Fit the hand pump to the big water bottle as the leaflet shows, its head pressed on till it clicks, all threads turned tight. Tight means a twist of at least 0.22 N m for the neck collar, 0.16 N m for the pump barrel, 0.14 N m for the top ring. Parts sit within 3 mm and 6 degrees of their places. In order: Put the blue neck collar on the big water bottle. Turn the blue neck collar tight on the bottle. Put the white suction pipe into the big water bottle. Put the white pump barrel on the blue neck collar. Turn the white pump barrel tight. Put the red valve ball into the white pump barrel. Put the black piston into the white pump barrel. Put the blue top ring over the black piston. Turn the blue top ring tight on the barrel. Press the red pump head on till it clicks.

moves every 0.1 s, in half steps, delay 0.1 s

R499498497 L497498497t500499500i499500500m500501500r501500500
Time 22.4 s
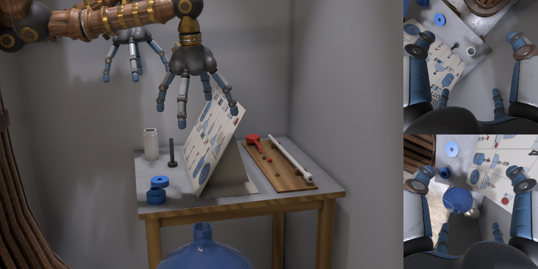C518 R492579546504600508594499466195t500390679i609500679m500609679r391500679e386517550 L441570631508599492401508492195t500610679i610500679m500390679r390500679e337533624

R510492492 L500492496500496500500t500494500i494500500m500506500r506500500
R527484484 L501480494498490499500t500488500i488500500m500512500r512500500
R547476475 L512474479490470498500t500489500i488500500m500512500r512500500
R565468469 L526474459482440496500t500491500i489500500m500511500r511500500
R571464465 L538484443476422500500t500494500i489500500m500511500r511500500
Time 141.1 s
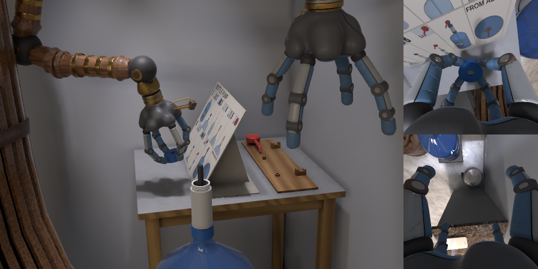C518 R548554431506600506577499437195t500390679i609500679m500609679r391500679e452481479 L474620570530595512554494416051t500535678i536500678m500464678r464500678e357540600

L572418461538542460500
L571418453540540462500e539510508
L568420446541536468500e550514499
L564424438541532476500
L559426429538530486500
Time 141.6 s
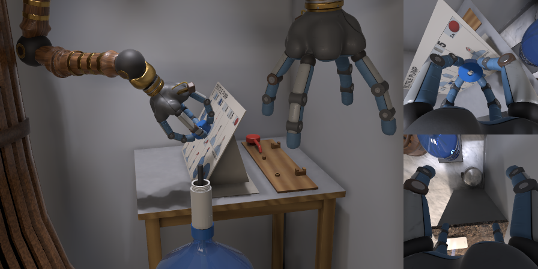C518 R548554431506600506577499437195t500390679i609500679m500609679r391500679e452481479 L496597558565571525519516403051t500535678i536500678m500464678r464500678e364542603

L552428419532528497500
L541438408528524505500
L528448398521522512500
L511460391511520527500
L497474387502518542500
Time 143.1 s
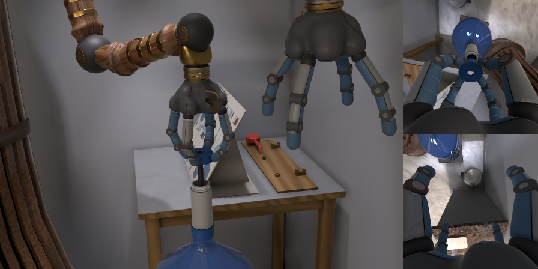C518 R548554431506600506577499437195t500390679i609500679m500609679r391500679e452482479 L494593493500600502461502408051t500535678i536500678m500464678r464500678e420541564

hold
hold
hold
L498504502500480500500
L496510502500458500500
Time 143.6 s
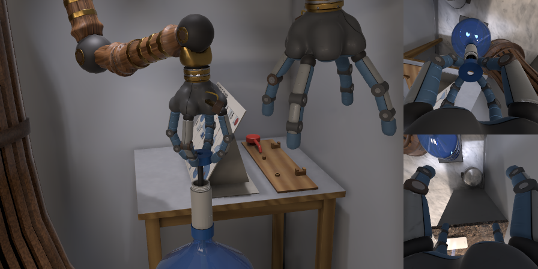C518 R548554431506600506577499437195t500390679i609500679m500609679r391500679e452481479 L494594493500600501468501405051t500535678i536500678m500464678r464500678e420542564

L496512502498434500500
L498512502498416500500
L496512502498410500500
L498512502500410500500
L498514502500430500500
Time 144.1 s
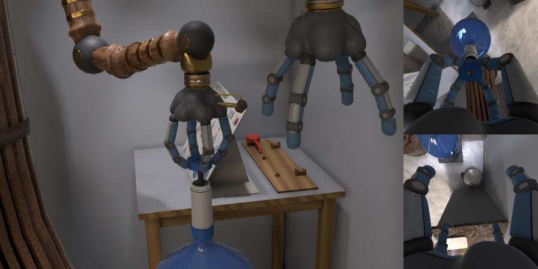C518 R548554431506600506577499437195t500390679i609500679m500609679r391500679e452481479 L493598493499600500543500410051t500535678i536500678m500464678r464500678e418542564

L498516500500458498500
L496524500500480498500
L496530500
L498532502
L498528502
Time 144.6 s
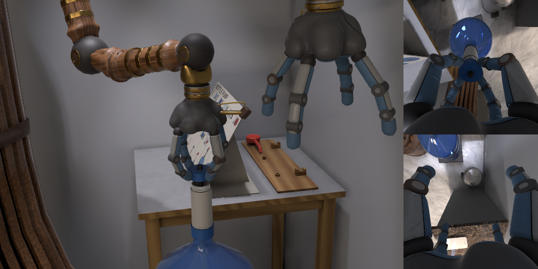C518 R548554431506600506577499437195t500390679i609500679m500609679r391500679e452481479 L493604493500600500560500420051t500535678i536500678m500464678r464500678e417542564

L498520502
L498514500
L498510500
L498506502
hold
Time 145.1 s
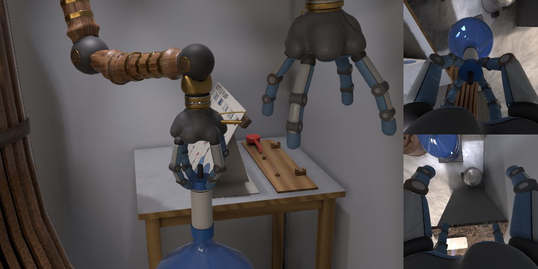C518 R548554431506600506577499437195t500390679i609500679m500609679r391500679e452481479 L494609493500600500560500420051t500535678i536500678m500464678r464500678e417542564

hold
L496504500500540500500
L496504500500580500500
L498504502500592500500
L496504502500594500500
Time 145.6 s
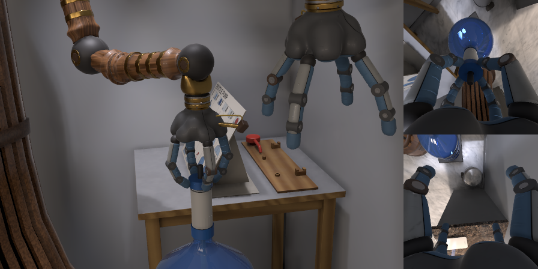C518 R548554431506600506577499437195t500390679i609500679m500609679r391500679e452481479 L494609493500600500526500403051t500535678i536500678m500464678r464500678e417542565

L496504502500594500500
L496504500500594500500
L496502502500594500500
L496502502500594500500
L498502502500594500500
